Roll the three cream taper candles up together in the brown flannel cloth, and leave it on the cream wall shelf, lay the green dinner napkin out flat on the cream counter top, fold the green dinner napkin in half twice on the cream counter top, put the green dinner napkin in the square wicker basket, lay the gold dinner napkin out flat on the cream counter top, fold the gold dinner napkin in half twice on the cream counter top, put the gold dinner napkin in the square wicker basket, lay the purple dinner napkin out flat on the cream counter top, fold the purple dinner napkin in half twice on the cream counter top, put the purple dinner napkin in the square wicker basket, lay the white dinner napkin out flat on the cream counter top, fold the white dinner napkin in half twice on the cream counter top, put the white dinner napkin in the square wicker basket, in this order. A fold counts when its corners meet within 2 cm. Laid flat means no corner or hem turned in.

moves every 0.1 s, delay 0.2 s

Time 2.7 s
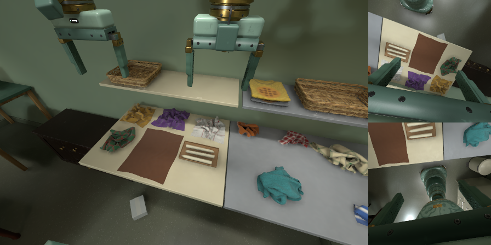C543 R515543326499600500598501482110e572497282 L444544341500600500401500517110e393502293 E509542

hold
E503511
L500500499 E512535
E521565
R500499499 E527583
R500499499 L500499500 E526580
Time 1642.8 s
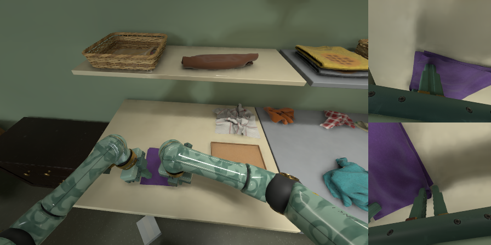C546 R491647309502600507596500471013e557597280 L460648314537593499503500600000e399610256 E506546

hold
R500500499
hold
hold
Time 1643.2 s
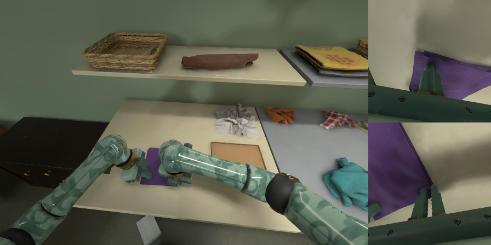C546 R491647309502600507596500471009e557597280 L460648314537593499503500600000e399610256 E506546

hold
R500500500500500500503
R500500500500500500503
R500500500500500500503
R500499500500500500503
R499499500500500500503
R499500500500500500495
R500500499
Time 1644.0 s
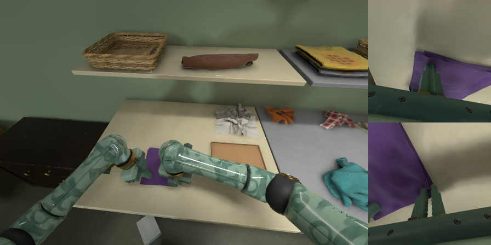C546 R491647309502600507596500471012e557597280 L460648314537593499503500600000e399610256 E506546

hold
hold
R500500500500500500495
hold
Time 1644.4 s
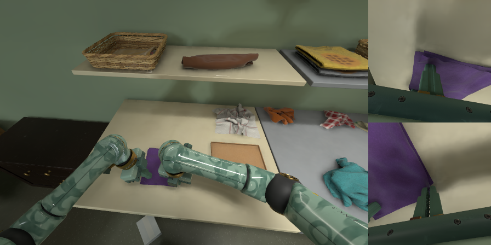C546 R491647309502600507596500471004e557597280 L460648314537593499503500600000e399610256 E506546

hold
R501500500
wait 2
R502500500
hold
R503500500
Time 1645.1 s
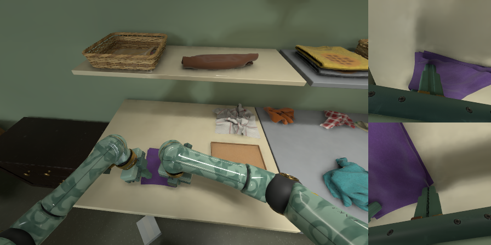C546 R491647309502600507596500472002e557597280 L461648314537593499503500600000e399610256 E506546

R505500499 L499501500
R506500499
R506500500 L499501500500500500500
R505500500
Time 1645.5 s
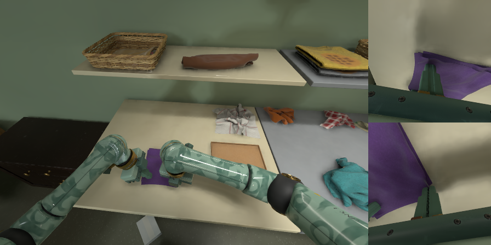C546 R492647309502600507596500472002e558597280 L461648314538593499503500600000e399610256 E506546

R504500500
hold
hold
hold
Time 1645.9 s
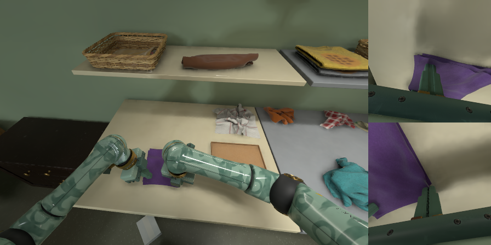C546 R493647309502600507596500472002e559597280 L461648314538592499503500600000e399610256 E506546

R501499500
R500497501
R499496502
R498497502
R498497503502499499500
R499497505503498499500
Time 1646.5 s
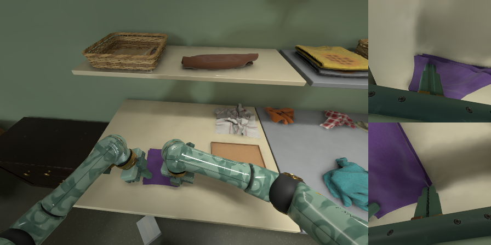C546 R493646309502600507596500472002e559596280 L461648314538592499503500600000e399610256 E506546

R499498506504497499500
R499499507504496499500
R499499507505495499500
R499498506505495500500
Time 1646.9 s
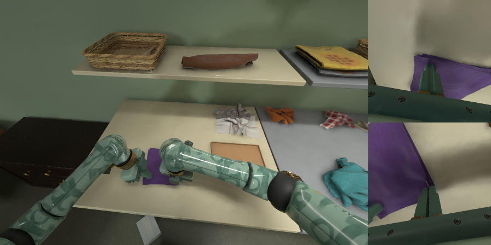C546 R492646311503599510597500474002e558596281 L461648314538592499503500600000e399610256 E506546

R500498505505496500500
R500500505506496499500
R500501504506496499500
R500502503505496499500
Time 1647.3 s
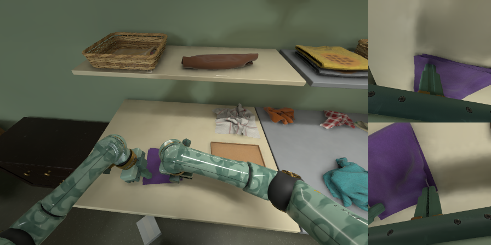C546 R492645314503598518598500481002e558596281 L461648314538593499503500600000e399610256 E506546

R500503502504496499500
R500503501504497500500
R500501501503498500500
hold
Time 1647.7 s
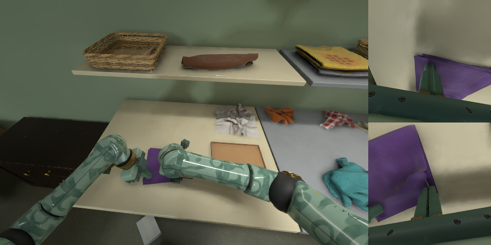C546 R492646315504597525599500487002e559596281 L461648314538593499503500600000e399610256 E506546

hold
R500500500
hold
R500500500501500500500
R500501500503500500500
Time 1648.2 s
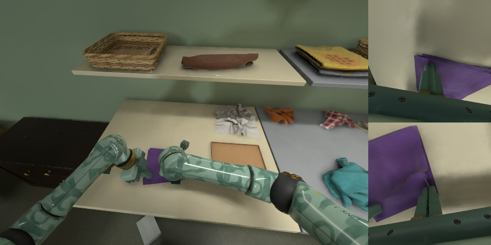C546 R492646316503596528599500489002e559596281 L461648314538593499503500600000e399610256 E506546

R501502500504500499500
R501502500505500499500
R501503499506500500500
R501503499506500500500
